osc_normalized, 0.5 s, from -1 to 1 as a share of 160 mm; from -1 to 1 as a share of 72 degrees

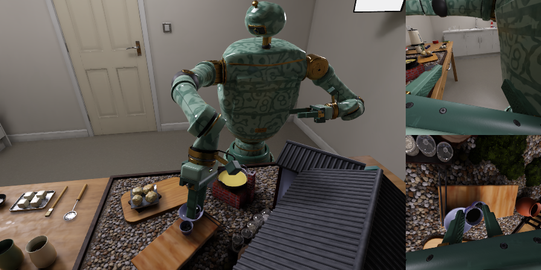R 744 -364 925, 32 -20 -93, 80 -48 37, 33. L 304 91 952, -16 -98 -7, -94 17 -28, 110. Camera 1129 -367 1348, -87 7 -49, 9 100 -3

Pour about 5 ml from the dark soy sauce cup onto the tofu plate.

[-0.346, -0.347, 0.006, 0.001, -0.001, 0.124, 0.45, 0.000, 0.000, 0.000, 0.000, 0.000, 0.000, -1.00]
